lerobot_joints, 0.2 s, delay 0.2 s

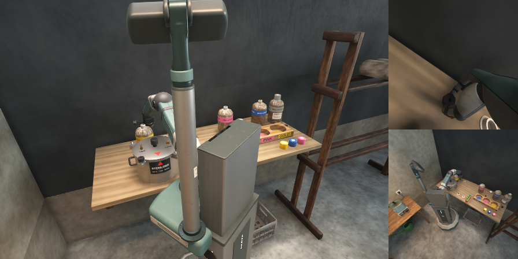R joints 24 56 67 31 15, 701 -262 20, -11 22 -97, 79 -58 -22, 15, tips 15 25 124, 16 68 126, 7 43 69. Torso joints 570. Base. Camera -381 527 762, 57 -68 -46, -78 -62 -4
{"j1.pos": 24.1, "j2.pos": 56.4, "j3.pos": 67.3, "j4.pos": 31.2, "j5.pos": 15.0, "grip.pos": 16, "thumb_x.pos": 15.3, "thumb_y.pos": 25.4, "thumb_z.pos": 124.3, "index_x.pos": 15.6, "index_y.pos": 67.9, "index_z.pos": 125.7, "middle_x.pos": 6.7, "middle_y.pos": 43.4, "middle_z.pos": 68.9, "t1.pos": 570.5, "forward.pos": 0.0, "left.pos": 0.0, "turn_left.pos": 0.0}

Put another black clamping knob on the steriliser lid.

{"j1.pos": 24.3, "j2.pos": 55.8, "j3.pos": 66.4, "j4.pos": 32.7, "j5.pos": 14.8, "grip.pos": 1, "thumb_x.pos": 16.2, "thumb_y.pos": 38.9, "thumb_z.pos": 121.3, "index_x.pos": 17.4, "index_y.pos": 53.9, "index_z.pos": 122.5, "middle_x.pos": 6.7, "middle_y.pos": 43.4, "middle_z.pos": 65.0, "t1.pos": 570.5, "forward.pos": -0.1, "left.pos": 0.0, "turn_left.pos": 0.0}
